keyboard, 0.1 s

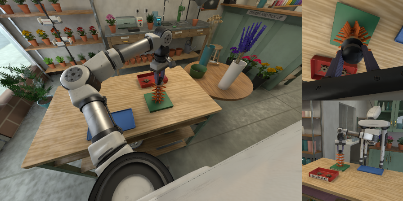R 49 364 491, 0 100 1, -67 1 -74, 39. Base. Camera 561, 0 75 66, 100 0 0

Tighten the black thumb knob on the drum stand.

> e9 x10
